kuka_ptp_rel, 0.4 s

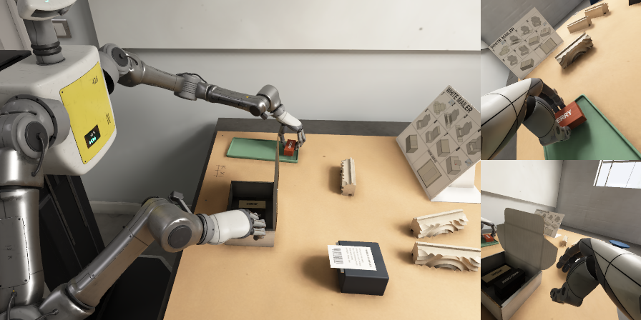R joints 8 43 -15 133 43 -60 40, 554 -205 172, 14 50 -85, 94 19 27, 43, tips 14 22 134, 25 80 136, 7 80 135, -11 81 131. L joints 29 53 -33 89 48 -53 19, 705 420 41, 0 0 -100, -98 19 0, 33, tips 14 -24 134, 25 -73 135, 7 -74 135, -11 -74 132. Torso joints 727. Base. Camera 617 -813 805, -8 82 -56, 100 9 -2

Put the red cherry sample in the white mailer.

R: GRIP(42.7)
L: PTP_REL {A1 0.65, A2 4.69, A3 1.67, A4 9.28, A5 5.33, A6 -4.75, A7 -1.46}
L: GRIP(18.3)
